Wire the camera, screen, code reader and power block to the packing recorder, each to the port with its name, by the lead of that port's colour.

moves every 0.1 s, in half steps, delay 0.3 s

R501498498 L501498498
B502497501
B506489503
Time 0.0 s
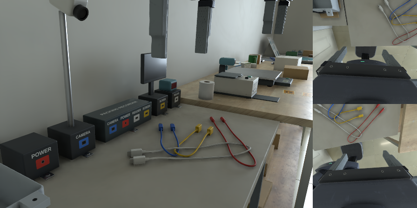C517 R573502419500600500561500579110e638449375 L508511347500600500561500579110e532447273

B512478506
B517467508
B523457511
B527450513
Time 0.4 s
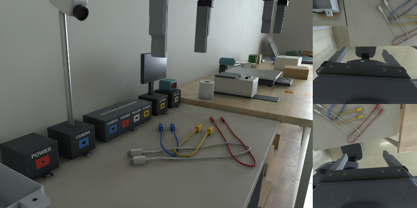C517 R573502423500600500560500580110e638449380 L508511350500600500560500580110e533447277

B530444515
B530443514
L503498495 B532441515
B531442515
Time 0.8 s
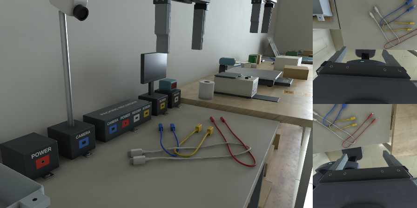C517 R572502442500600500558500582110e638449397 L509511367500600500558500582110e536447291

B529446514
B526452512
B521461510
B516470508
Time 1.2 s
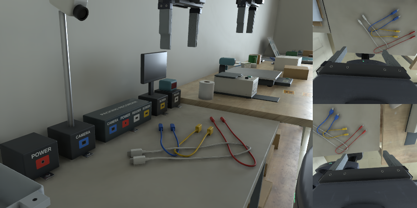C517 R569502471500600500554500584110e637449431 L510511393500600500554500584110e541447320

B510482505
hold
hold
hold
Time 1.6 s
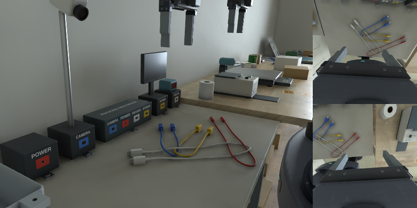C517 R568502484500600500552500586110e636449446 L511511405500600500552500586110e543447333

hold
hold
hold
hold
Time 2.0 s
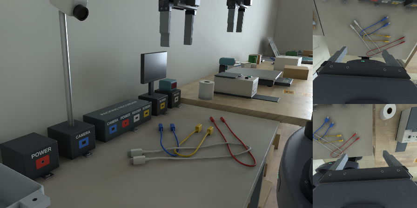C517 R567502484500600500552500586110e636449447 L510511405500600500552500586110e543447334

R500500496500500500492 L498500495500500500495
R487508490500506500500 L492502482503500499500
R471520482500514500470 L483506465507500499482
R447536468500522500500 L466510437513498501500
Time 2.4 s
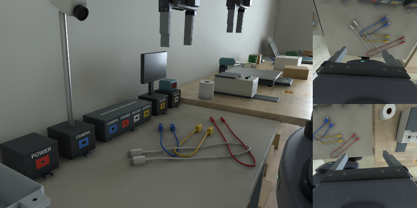C517 R567502484500600500552500586110e636449447 L510511405500600500552500586110e543447334

R428550457500532500467 L451516415516498500481
R412562448502538501500 L441520398518498501500
R407568445502542501470 L436520393521498500485
R407570445500542500500 L436520390521498500500
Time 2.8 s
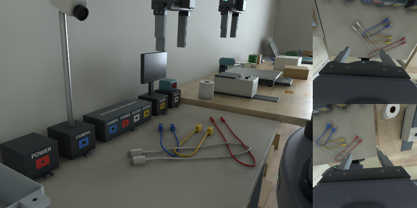C517 R559508480500600499561500579073e633451450 L505513396500600506551495586085e543446327

R409574449500542500490 L436520390521498500485
R415580452500538500500 L437522391521500500500
R420588455501536503500e415540525 L438522390521500500486
R425592458501534503500 L441520396518498501500
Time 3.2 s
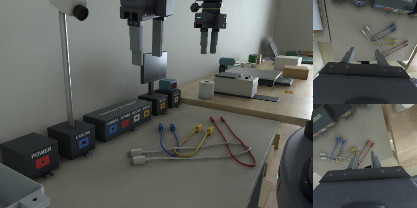C517 R540522469501600500581499558031e620456460 L492517375500598520550482585057e548446312

R429594460501534503500 L446516408517498503495
R429598460500534500500 L458514428513500501500
R429596460499532502500 L472508452509500500500
R432592462501530503500 L488502477
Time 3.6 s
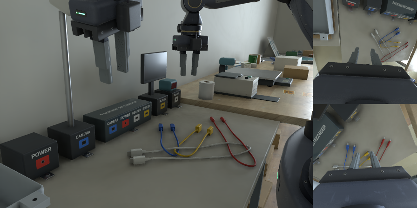C517 R523541460501600500594499535031e602464465 L479522353500594534549470582030e550446306

R441582467501528503500e424554489
R455562475502522501500e440548492 L504498500500500500500
R469542485500514500500e460534494
R485518494499508502500
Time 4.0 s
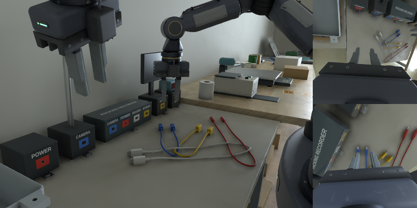C517 R507563451501600500599499511031e579477463 L473523344500592539549466580030e548447305

R497504498
hold
hold
hold
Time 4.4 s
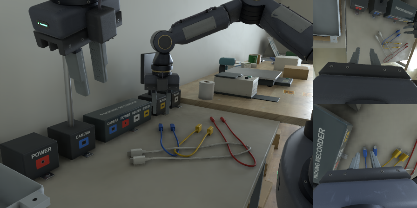C517 R502569449500600500600500504031e574481462 L474523344500592540549466580030e548447305

hold
R504498500
L504498500
R504496500
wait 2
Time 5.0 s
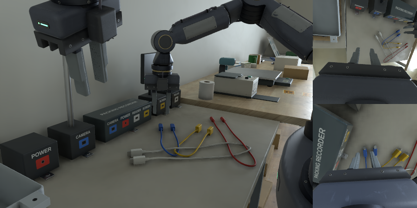C517 R503569449500600500600500504031e574481462 L474523344500592540549466580030e548447305

hold
R502516501
R501534503500498500500
R501548503
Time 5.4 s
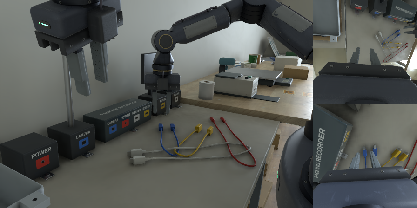C517 R503569449500600500600500504031e575480462 L474523344500592540549466580030e548447305

R502552501
R502544501
R503530499
R502512501
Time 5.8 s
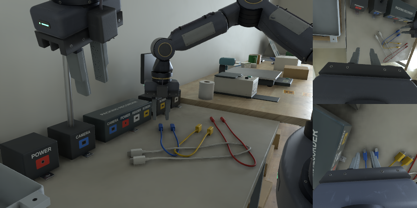C517 R503577449500600500600500505031e572484462 L474523344500592540549466580030e548447305

R503504499
hold
R503498499500500500469
hold
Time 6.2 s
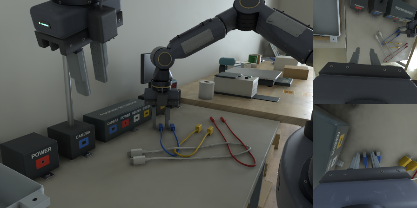C517 R503582449500600500600500505031e571486463 L474523344500592540549466580030e548447305

hold
hold
hold
hold
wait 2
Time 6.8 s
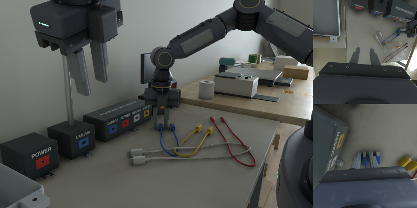C517 R503582449500600500600500505014e571486463 L474523344500592540549466580030e548447305

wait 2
R502486501 L503504504503500499500
R501468498499498502500 L503510506507498499500
R494444485495492504500e515484502 L503520511511498497500
R485428469489484508500e519482504 L502528513516496495500
R472418448480470514500e518486505 L502536517519496495500
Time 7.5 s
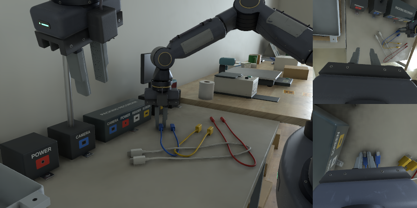C517 R503580449500600500600500505013e572485462 L474524345500591541549464580030e547447305

R461418427475460520500e512496507 L502536517521496496500
R452428409474454526500e499510506 L504538518521496496500
R442438396471452532500e488522505 L502538517521496496500
R438456390473454535500e476532502 L502538517519496495500
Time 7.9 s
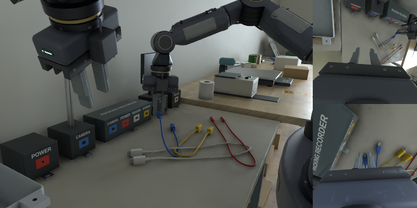C517 R498565441494599490598508520013e575482463 L474530348502586551545454576030e543449306

R440472386476456535500 L502536517519496495500
R445486382479458537500 L503536520522498494500
R450500380481462538500 L503538520520498493500
R456514379482468536500e458556485 L504544530516498495500
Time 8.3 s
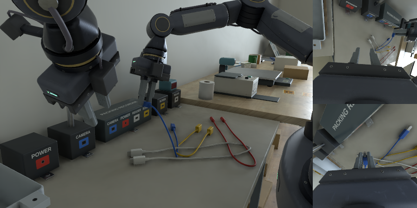C517 R488555423481593470584531544013e573485464 L474538351503579562542443571030e539451307

R463526383486472533500e454560479 L505548540513498498500
R470536387489476528500e456560473 L508554555508498498500
R478538400491482525500 L506554559
R485530425493488517500 L507542552
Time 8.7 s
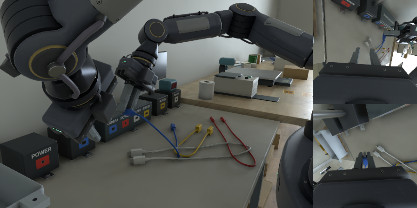C517 R475555395469580449555559559013e562498460 L474548357505568573538431562030e528456307

R492520452496494511500 L505528535
R498508478499498506500 L505512516
hold
hold
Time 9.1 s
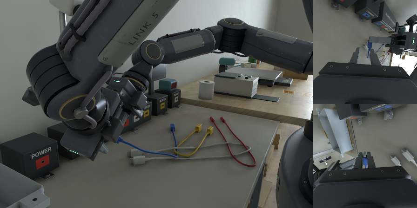C517 R471562377464572441539569561013e556505455 L475557367506566575536429560030e523460310

R502500501 L502498501
hold
L503502506
L506510515
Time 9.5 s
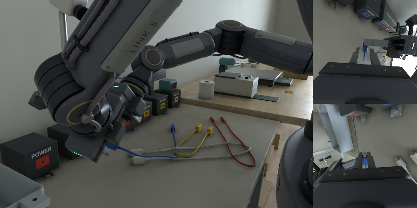C517 R470563374463571440537571561013e555506454 L475559369505566575537429561030e521461311

L505518524
L506520526
L504516521
L506508510
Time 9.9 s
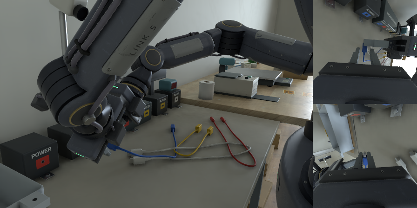C517 R470563374463571440537570561013e555506454 L475561371505566575537429560030e520461311

L503500502
hold
R504498500 L502498501500500500470
L502498501
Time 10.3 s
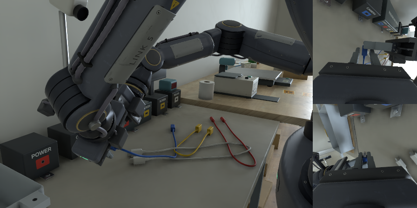C517 R470563374463571440537570561013e555506454 L475564374505567574537429561030e518463313

hold
hold
hold
hold
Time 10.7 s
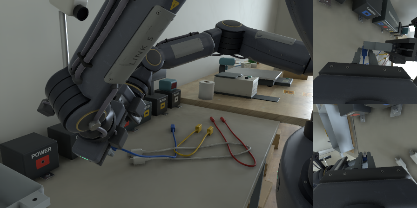C517 R470563374463571440537570561013e555506454 L475564374505567574536429561015e518463313

hold
hold
R502498501499500502515
hold
hold
R503498499500500500500
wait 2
R506492506
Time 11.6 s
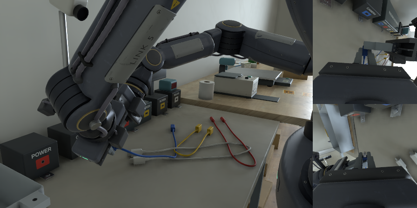C517 R470563374463571440536571561014e555506454 L475564374505567574537430561015e518463313

R512482516
R518470529504496500500
R526464540512492502500
R528468543524484502500
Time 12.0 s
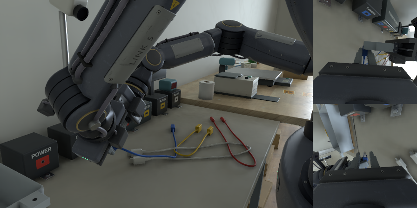C517 R470563375463571440537571561028e555506454 L475564374505566575536429560015e518463313

R526484544538474501500
R522500542548464500500e491476472
R521514537552458497500
R519524536552454493500
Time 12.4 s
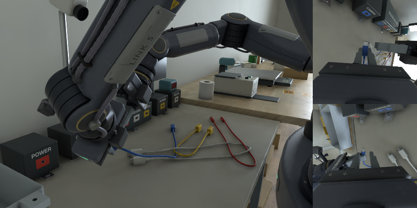C517 R475556383467578446530563572028e560497456 L475564374505566575537429560015e518463313

R518532533552452490500
R518538533549452486500
R516538532545454486500
R515534527536462486500
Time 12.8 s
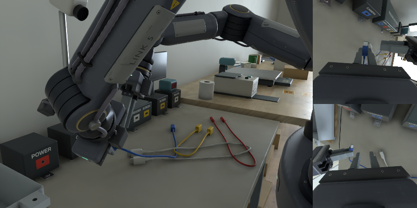C517 R479560391483594470505531595028e555495447 L475564374505567574537429561015e518463313

R512524520525474489500
R508514511513484493500
R506504506
hold
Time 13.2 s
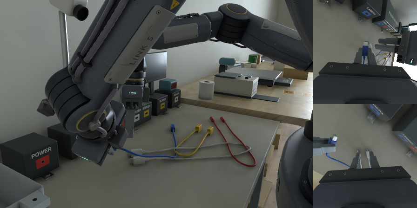C517 R482568397498600495477504597028e550497437 L475564374505566575536429561015e518463313

R502498501502500501500
hold
hold
R503514499500502500500
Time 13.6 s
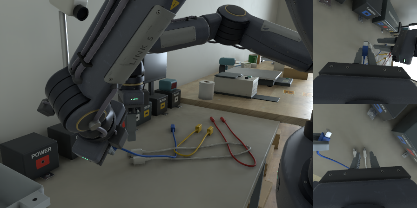C517 R482569398500600499472501596028e550497436 L475564374505566575537429561015e518463313

R503530499500504500500
R504546500500506500500e491530504
R504550500
R504544500500502500500
